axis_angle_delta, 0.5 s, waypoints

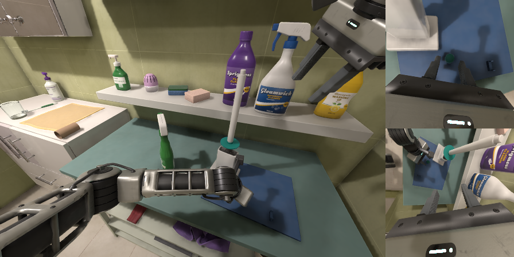R 427 -218 432, 42 8 -90, 88 19 43, 55. L 436 -145 42, 41 -39 -82, -69 -73 0, 44. Base. Camera 129 5 513, 84 4 -55, 5 -100 0

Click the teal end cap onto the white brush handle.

right position: 0.1 0.0 0.0; rotation: -0.31 0.93 0.19 0.3
left position: 1.0 -0.8 -1.8; rotation: 0.04 -1.00 0.06 0.1
base: 0.0 0.0 0.0
